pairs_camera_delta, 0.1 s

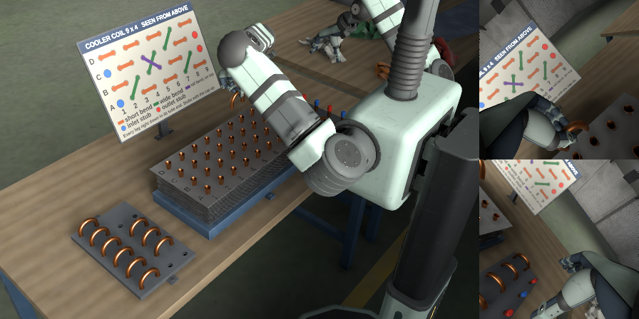R 276 -337 1571, -1 78 62, -76 -41 51, 81, tips 13 -10 103, 18 89 104, 3 90 105, -11 90 102. L -14 -204 1444, 11 68 73, 75 43 -51, 7, tips 12 -15 106, 17 -34 97, 4 -35 93, -8 -27 57. Base. Camera 1838, 0 -78 -63

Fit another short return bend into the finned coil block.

R: position x=+0 y=+0 z=+0 rotation rx=+0.1 ry=+0.0 rz=+0.0 | L: position x=+37 y=-16 z=+36 rotation rx=+0.2 ry=+0.0 rz=+0.1 grip=-7 thumb thumb_x=+0 thumb_y=-7 thumb_z=-1 index index_x=+0 index_y=+3 index_z=-2 middle middle_x=+0 middle_y=+2 middle_z=-2 ring ring_x=+0 ring_y=+0 ring_z=+0 | base forward=+0 left=+0 turn_left=+0.0
